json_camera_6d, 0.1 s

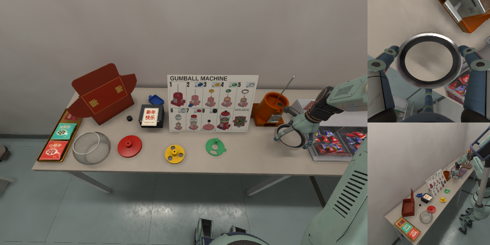R 502 64 733, 0 56 83, 98 -15 9, 125, tips 0 -71 147, 62 35 147, -60 35 147. Base. Camera 736, 0 -56 -83
{"arm": {"position": [0.502, 0.064, 0.733], "rotation": [-0.176, -0.818, 0.547, 0.984, -0.149, 0.094], "gripper": 0.125, "thumb": [0.000, -0.071, 0.147], "index": [0.062, 0.035, 0.147], "middle": [-0.060, 0.035, 0.147]}, "base": [0.000, 0.000, 0.000]}

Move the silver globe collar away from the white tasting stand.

{"arm": {"position": [0.452, 0.063, 0.715], "rotation": [-0.124, -0.825, 0.552, 0.992, -0.106, 0.065], "gripper": 0.110, "thumb": [0.000, -0.045, 0.149], "index": [0.025, 0.015, 0.147], "middle": [-0.023, 0.014, 0.146]}, "base": [0.000, 0.000, 0.000]}
